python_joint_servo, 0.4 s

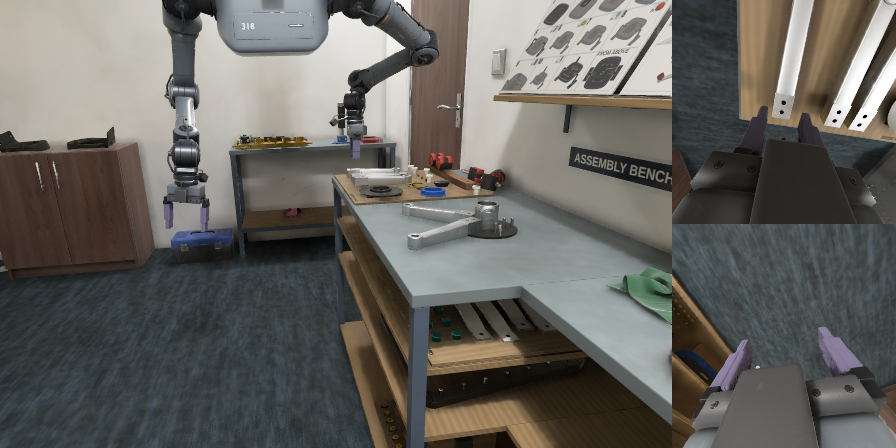R joints -42 12 -4 112 2 -68 21, 172 -295 -10, 4 -11 -99, -21 -97 10, 94. L joints -48 58 -99 106 69 -28 138, -275 295 103, 0 -1 -100, 100 -1 0, 45. Torso joints 540. Base. Camera 1425 -28 363, -94 13 -30, 15 99 -3
right.servo_j([-0.735, 0.208, -0.068, 1.955, 0.030, -1.187, 0.370])
right.gripper.move(0.094)
left.servo_j([-0.830, 1.004, -1.736, 1.857, 1.198, -0.483, 2.409])
left.gripper.move(0.045)
torso.move(0.540)
base.move(0.000, 0.000, 0.000)

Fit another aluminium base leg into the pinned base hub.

left.servo_j([-0.805, 0.985, -1.714, 1.807, 1.136, -0.499, 2.455])
